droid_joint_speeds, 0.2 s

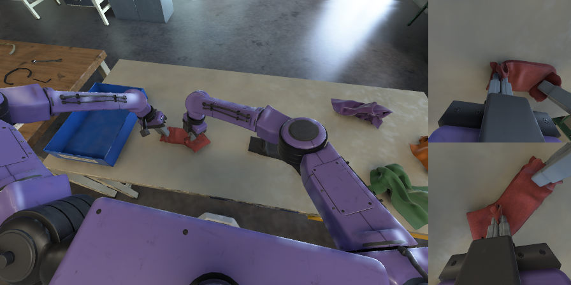R joints 83 -15 73 52 -55 -77 -57, 471 187 847, -9 21 -97, 61 79 11, 6. L joints 118 61 30 103 -52 -52 42, 470 314 838, 3 -27 -96, 12 -95 27, 6. Torso joints 767. Base. Head 12 60. Camera 115 13 1466, 49 10 -87, 20 -98 0

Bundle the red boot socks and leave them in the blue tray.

[0.02, 0.00, 0.00, 0.02, 0.01, -0.01, 0.02, 0.63, 0.00, 0.00, 0.00, 0.00, 0.00, 0.00, 0.00, 0.96, 0.000, 0.000, 0.000, 0.00, 0.00, 0.00]
